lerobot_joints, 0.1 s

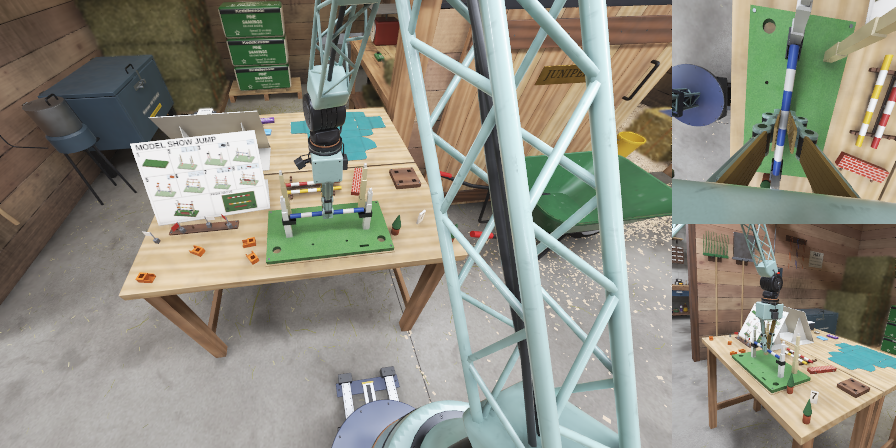R joints -22 36 114 0 30 102, 673 265 131, 0 0 -100, 99 17 0, 14. Torso joints 146. Base. Camera 58 213 754, 66 2 -75, 4 -100 0
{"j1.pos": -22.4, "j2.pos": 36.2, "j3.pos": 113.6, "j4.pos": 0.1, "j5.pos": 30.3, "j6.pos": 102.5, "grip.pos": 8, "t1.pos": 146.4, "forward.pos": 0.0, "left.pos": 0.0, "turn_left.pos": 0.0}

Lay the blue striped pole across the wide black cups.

{"j1.pos": -22.4, "j2.pos": 36.7, "j3.pos": 113.8, "j4.pos": 0.1, "j5.pos": 29.5, "j6.pos": 102.5, "grip.pos": 5, "t1.pos": 146.4, "forward.pos": 0.0, "left.pos": 0.0, "turn_left.pos": 0.0}
